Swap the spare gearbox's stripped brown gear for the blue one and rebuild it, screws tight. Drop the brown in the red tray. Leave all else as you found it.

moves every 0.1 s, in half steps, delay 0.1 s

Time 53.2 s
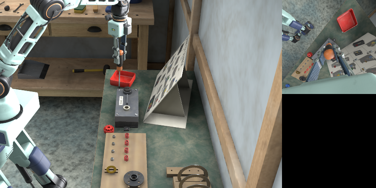C534 R478702624500600500543500590032e420618560

R500492502500482500500
R502490500500542500500
R498494498500590498500
R498498496500610498500
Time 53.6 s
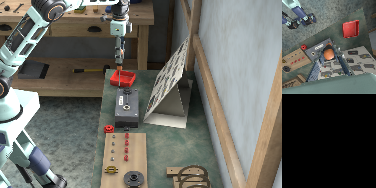C534 R478701624500600500527500596032e420619559

R500500496500614500500
R500500500498614500500
R500500500498612500500
R498498496500612500500
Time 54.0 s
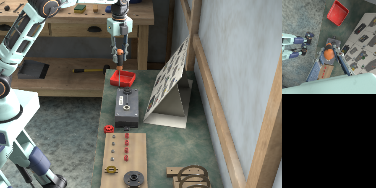C534 R478701624500600500590500543032e416617563

R496498496500614498500
R500500500498614500500
R498500504498614500500
R500500500500612500500
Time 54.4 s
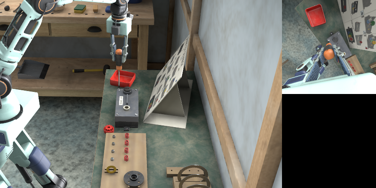C534 R477701624500600500592500461032e413615566

R496498498500612498500
R494500500500612498500
R500500504498614500500
R500500500500612500500
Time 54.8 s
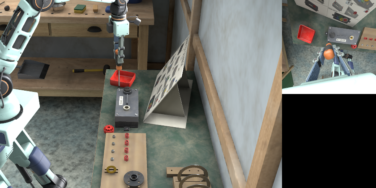C534 R477701624500600500531500405032e409614570

R500500500500612500500
R496498500500614498500
R500498506498614498500
R502500504498612500500
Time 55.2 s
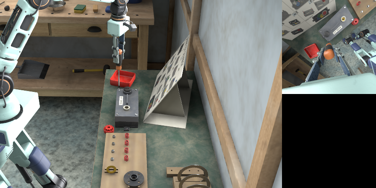C534 R477701624500600500448500415032e407614573

R502502502500614500500
R502502500500614500500
R500500500500606498500
R500502500500566498500
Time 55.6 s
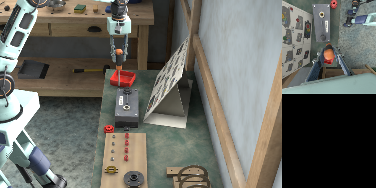C534 R477701625500600500401500483032e405614577

R500500500500524500500
hold
hold
R498506498
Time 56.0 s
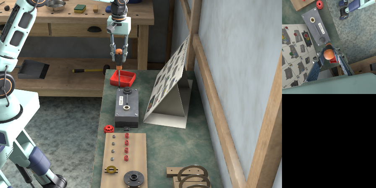C534 R477701625500600500401500513032e404614578

R498512498500496500500
R500510500500476500500
R498508500500450500500
R500508500500418502500
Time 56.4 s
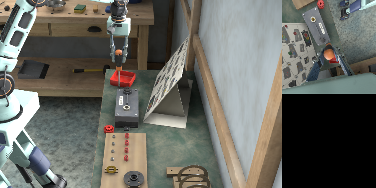C534 R477702625500600500400500505032e405614577

R500508498500392502500
R500508498500380502500
R498508498500380500500
R500508498500380502500
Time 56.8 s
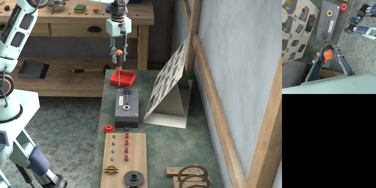C534 R477702624500600500422500437032e406614575

R502508498500380502500
R502508498500378502500
R502508498500380502500
R502508498500380502500
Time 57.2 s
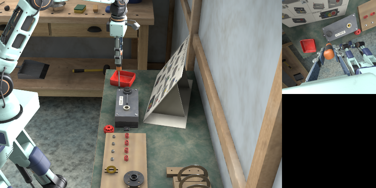C534 R477702624500600500500500400032e409614571

R502508498500380502500
R502508500500380502500
R504508500500378502500
R504508500500378502500
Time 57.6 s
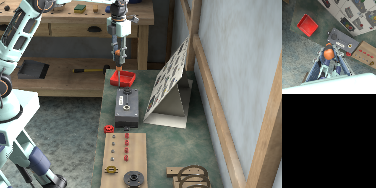C534 R477702624500600500578500437032e412615567

R504508498502380502500
R504508498502380502500
R500508502500380500500
R500508502500380500500
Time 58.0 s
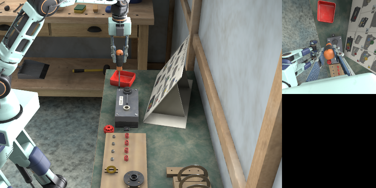C534 R478702624500600500597500523032e416616564

R500508502500378500500
R502508502500378502500
R502506502500388502500
R502500498502430502500
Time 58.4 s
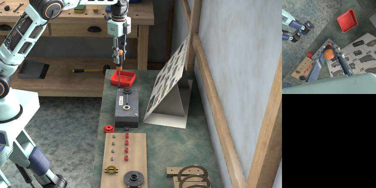C534 R478702624501600500543500590032e419618560

R500492498502480500500
R500492498500542500500
R500494500498590500500
R502500500498610500500
